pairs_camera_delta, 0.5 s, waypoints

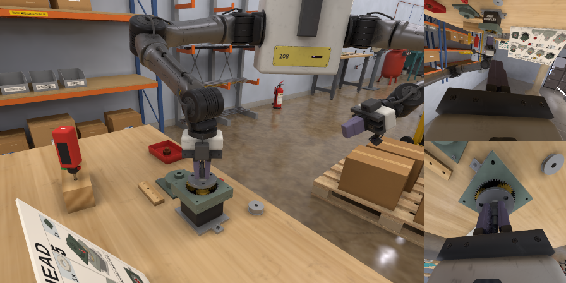R -26 75 633, -2 91 41, 100 1 3, 13. L 365 -31 674, -89 46 -4, 24 40 -88, 0. Base. Camera 467, 2 -91 -41

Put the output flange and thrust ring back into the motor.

R: position x=+0 y=+4 z=+1 grip=-13 | L: position x=+0 y=+0 z=+0 grip=+1 | base forward=+0 left=+0 turn_left=+0.0
